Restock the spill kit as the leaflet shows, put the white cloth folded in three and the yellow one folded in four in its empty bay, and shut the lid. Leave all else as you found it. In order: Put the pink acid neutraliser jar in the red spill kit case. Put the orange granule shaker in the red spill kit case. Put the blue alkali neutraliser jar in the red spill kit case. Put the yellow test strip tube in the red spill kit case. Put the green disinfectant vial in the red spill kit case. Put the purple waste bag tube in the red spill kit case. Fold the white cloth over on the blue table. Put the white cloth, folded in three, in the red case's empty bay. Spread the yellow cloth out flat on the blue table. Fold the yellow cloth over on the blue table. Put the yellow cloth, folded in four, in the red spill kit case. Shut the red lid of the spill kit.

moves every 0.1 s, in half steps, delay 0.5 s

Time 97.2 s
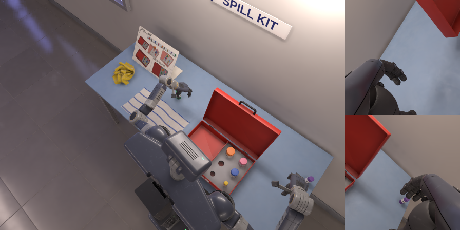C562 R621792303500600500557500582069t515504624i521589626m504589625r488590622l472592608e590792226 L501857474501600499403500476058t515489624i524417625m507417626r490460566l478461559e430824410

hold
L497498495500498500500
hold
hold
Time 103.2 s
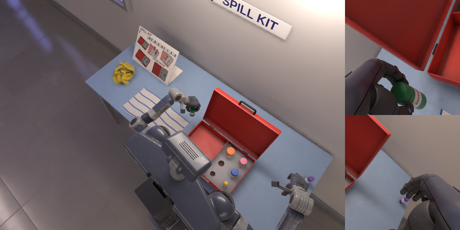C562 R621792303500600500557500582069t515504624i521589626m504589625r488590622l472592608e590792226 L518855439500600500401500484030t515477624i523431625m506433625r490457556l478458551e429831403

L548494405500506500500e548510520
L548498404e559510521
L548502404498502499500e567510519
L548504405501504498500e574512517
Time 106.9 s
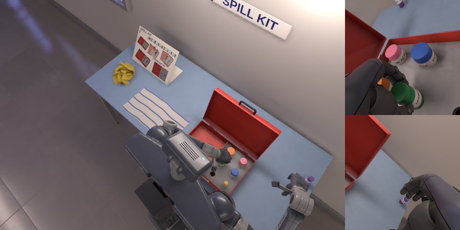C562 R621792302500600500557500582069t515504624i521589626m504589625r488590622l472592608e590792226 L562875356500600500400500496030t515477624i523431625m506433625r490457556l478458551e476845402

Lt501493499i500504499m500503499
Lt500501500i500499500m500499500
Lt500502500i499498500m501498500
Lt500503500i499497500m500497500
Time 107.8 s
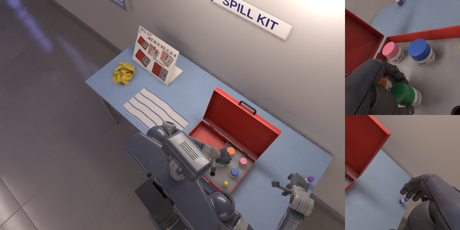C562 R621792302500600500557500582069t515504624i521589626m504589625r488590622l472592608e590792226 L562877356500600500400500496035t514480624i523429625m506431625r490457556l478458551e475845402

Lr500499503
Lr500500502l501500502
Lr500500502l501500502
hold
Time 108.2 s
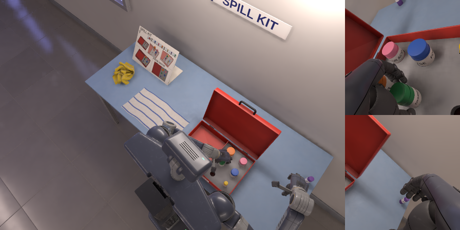C562 R621792302500600500557500582069t515504624i521589626m504589625r488590622l472592608e590792226 L562877356500600500400500496049t515486624i523422625m506421625r490458559l479461553e475845402

Lr500500501l500500502
Lr500501501
Rt500498500i500503500m500501500r500499500 Ll500500502
Rt500493500i501509500m500506500r500484497l501492502 Lr500501501
Rt500488499i502510500m501512500r501463482l504467499
Rt500486499i502513499m502514500r502455458l507449478
Rm502511500r502471453l505458454
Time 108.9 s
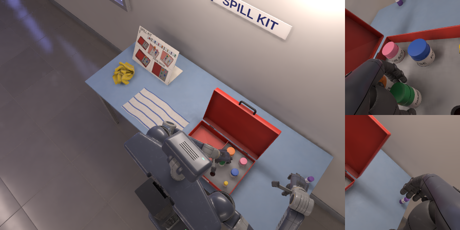C562 R621792302500600500557500582069t515504624i521589626m504589625r488590622l472592608e590792226 L562877356500600500400500496050t515486624i523421625m506421625r490459565l478461559e475845402

Ri501505499r501488469l502483456
Rr501498489l500499477
Rr500500498l500503493
R501504502t500508501i500496501m500496499r500500495l500501497 L498494499
R528528510500504500500t500516501i500488501m500488499l500501497 L498464499
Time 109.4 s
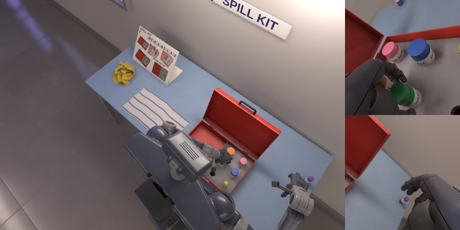C562 R621792302500600500557500582093t515492624i523601625m505600626r488551601l477556605e590792226 L562877356500600500400500496050t515486624i523421625m506421625r490460566l478461560e475845402

R557552520500510500500t500515501i500487501m500488500r500500497 L496430501
R568564524500512500500t500512500i500489500m500487500 L494418507e538476521
R570566524501512498500t500511500i500489500m500487501 L489420518500498500500e530472525
R570564524501512498500t500507500i500489500m500488500 L473440542500494500500
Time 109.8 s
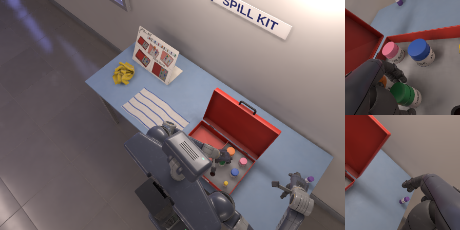C562 R621792302500600500557500582096t515488623i524606624m506606626r490540570l479538562e590792226 L562877356500600500400500496050t515486624i523421625m506421625r490460566l478461560e475845402

R568562524501512498500t500506500i500499500m500499500e512524524 L456462568500492500500
R566564525501512498500t501517498i500495500m500495499r500500498l501500498e513520527 L447478585500490500500
R568564525499512498500t500502500i500498500m500498500r500500499l501500500e516522532 L446486587499488502500
R570564524499512498500t501512498i499490499m500490498r500500498l500500499e517520534 L448488587499488502500
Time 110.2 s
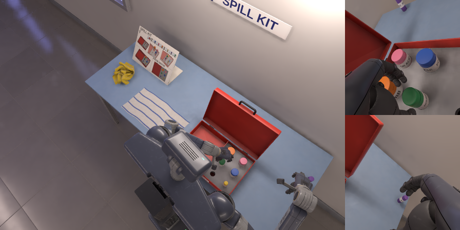C562 R632802306499600500562501579072t515505624i524592626m506592625r490540566l478539560e592798229 L562865357500600500400500496050t515486624i523421625m506421625r490460566l478461560e480842404

R571566522501512498500t499492501i500499500m500499501r500500501l500500501e517518536 L450488588500488500500
R571566522501512498500m500501501e518518540 L451488586500488500500
R570564524501512498500e518514545 L449486585502490501500
R570562524501512498500 L448486587501490502500
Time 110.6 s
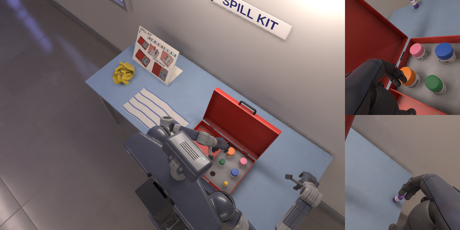C562 R648817311499600500568501573052t515516624i524584626m506584625r490540566l479539559e594803235 L554855370501600500401501490051t515486624i523421625m506421625r490460566l478461560e470840409

R570564524501512498500 L448488587499488502500
R570566524501512498500 L448488587500488500500
R573564523501512498500 L450488588500488500500
R573564523501512498500 L449488585500488500500e460482495
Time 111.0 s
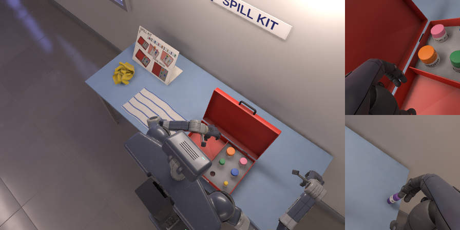C562 R664832316499600499575501567047t515517624i523579626m506579625r490540566l479539559e598807243 L543852390501600500402500481051t515486624i523421625m506421625r490460566l478461560e452839408

R567558521501512496500 L449488585500488500500e465478498
R540532513 L448486587500490500500
R512508503 L448486587500490500500
L449486585502488501500
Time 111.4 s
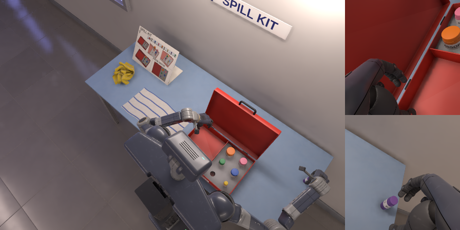C562 R680846322499600500580501560052t515513625i523580626m506580626r490540566l479539559e603809255 L532850409500600500404500472051t515486624i523421625m506421625r490460566l478461560e439836404

L453488578502488501500
L470492548
hold
L500500500
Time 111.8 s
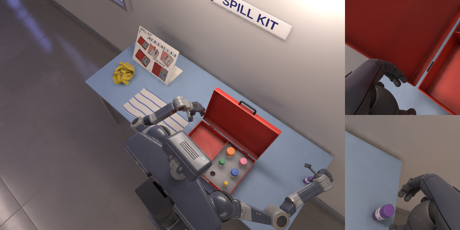C562 R694859326499600500584501554052t515513625i523580626m506580626r490540566l479539559e606809270 L522847429500600499407500464051t515486624i523421625m506421625r490460566l478461560e430832403

hold
hold
hold
hold
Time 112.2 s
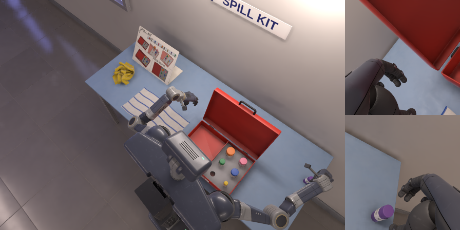C562 R694858326500600500584500554052t515513625i523580626m506580626r490540566l479539559e606809269 L512845445500600500409500458051t515486624i523421625m506421625r490460566l478461560e428829403

R499496498 L499500498
hold
hold
hold
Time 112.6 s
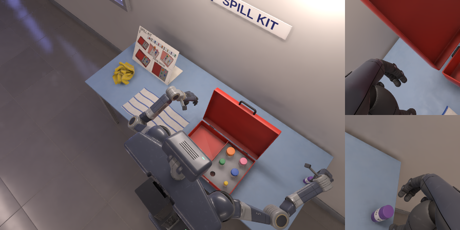C562 R694859326500600500584500554052t515513625i523580626m506580626r490540566l479539559e606809269 L512845445500600500409500458051t515486624i523421625m506421625r490460566l478461560e428829403

R503522505
R507546510
R506552508
R503546503
R500542500
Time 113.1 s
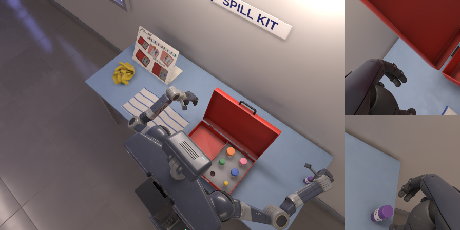C562 R694858326500600500584500554052t515513625i523580626m506580626r490540566l479539559e606809269 L512845445500600500409500458051t515486624i523421625m506421625r490460566l478461560e428829403

R498542499 L497498497
R496542499
R497540497
R498524499
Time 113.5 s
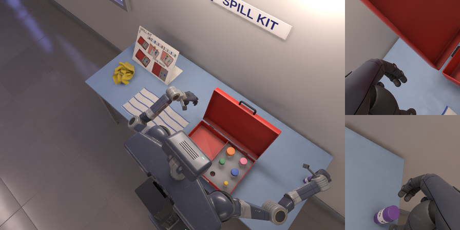C562 R695868327500600500584500554052t515513625i523580626m506580626r490540566l479539559e606811274 L513845445500600500409500458051t515486624i523421625m506421625r490460566l478461560e428829403

hold
hold
R497496497t500505500i500496500m500495500
Rt500506500i500495500
